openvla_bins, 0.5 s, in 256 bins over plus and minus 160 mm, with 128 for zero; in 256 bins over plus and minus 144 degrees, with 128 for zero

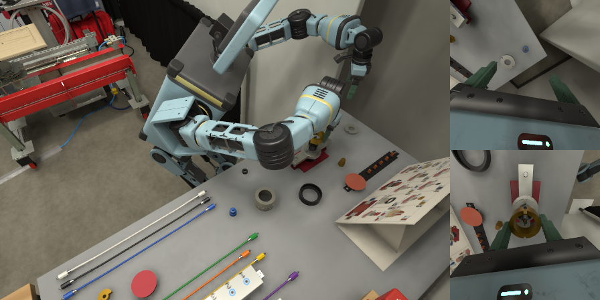R 342 -57 1003, 4 64 77, -75 -49 45, 59. L 517 -260 1112, 5 64 77, 27 -75 61, 110. Base. Camera 884, -4 -64 -77

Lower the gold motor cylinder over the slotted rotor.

129 137 139 128 128 128 113 128 128 128 128 128 128 255 128 128 128
